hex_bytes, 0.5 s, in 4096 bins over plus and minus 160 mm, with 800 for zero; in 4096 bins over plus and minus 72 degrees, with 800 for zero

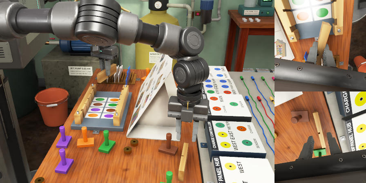R 140 517 716, 0 100 0, 97 0 -25, 34. L -148 506 1185, 1 100 0, -88 0 47, 15. Base. Camera 624, -1 45 89, 100 2 0

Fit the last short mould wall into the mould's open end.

800800800800800800AFD8F377B7FC7FC802BC6FF0800800800
